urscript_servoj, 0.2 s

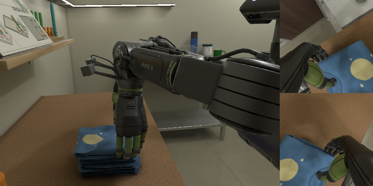R joints 110 24 -97 90 -79 97 -24, 498 -71 895, 9 49 -86, 2 -87 -50, 62, tips 15 8 124, 21 86 126, 5 86 125, -12 86 122, -28 88 109. L joints 110 21 -95 89 100 -97 161, 497 49 898, 12 -50 -86, 1 -87 50, 62, tips 15 -9 125, 21 -85 125, 4 -86 125, -12 -86 121, -27 -84 110. Torso joints 240. Base. Camera 506 573 1187, -12 -95 -29, -99 13 -2
servoj([1.9250, 0.4260, -1.6877, 1.5675, -1.3805, 1.6843, -0.4171]) # right
rq_move(89) # right
set_thumb([0.015, 0.008, 0.124]) # right
set_index([0.021, 0.086, 0.126]) # right
set_middle([0.005, 0.086, 0.125]) # right
set_ring([-0.012, 0.086, 0.122]) # right
set_little([-0.028, 0.088, 0.109]) # right
servoj([1.9143, 0.3714, -1.6575, 1.5487, 1.7530, -1.6972, 2.8053]) # left
rq_move(91) # left
set_thumb([0.015, -0.009, 0.125]) # left
set_index([0.021, -0.085, 0.125]) # left
set_middle([0.004, -0.086, 0.125]) # left
set_ring([-0.012, -0.086, 0.121]) # left
set_little([-0.027, -0.084, 0.110]) # left
set_torso([0.240])
set_base([0.000, 0.000, 0.0000])

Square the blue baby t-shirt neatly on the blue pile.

servoj([1.9209, 0.4249, -1.6824, 1.5652, -1.3787, 1.6769, -0.4152]) # right
set_middle([0.004, 0.086, 0.125]) # right
servoj([1.9119, 0.3689, -1.6530, 1.5462, 1.7539, -1.6906, 2.8078]) # left
set_thumb([0.015, -0.008, 0.125]) # left
set_middle([0.004, -0.085, 0.125]) # left
set_ring([-0.012, -0.087, 0.121]) # left
set_little([-0.028, -0.088, 0.109]) # left
